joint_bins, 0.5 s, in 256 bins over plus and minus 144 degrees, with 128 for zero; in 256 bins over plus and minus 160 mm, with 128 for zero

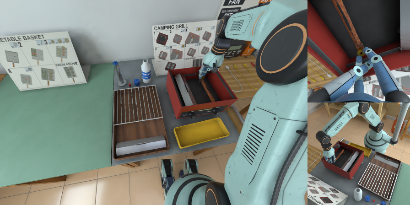R joints 9 23 81 2 66 -56, 525 -86 118, 0 0 -100, 70 71 0, 33, tips 0 34 130, 15 13 155, -17 11 156. Torso joints 191. Base. Head 0 57. Camera 46 210 576, 54 0 -84, 0 -100 0

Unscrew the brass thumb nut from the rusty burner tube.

128 129 126 128 129 75 32 128 128 128 126 127 129 129 127 127 128 128 128 128 128 128
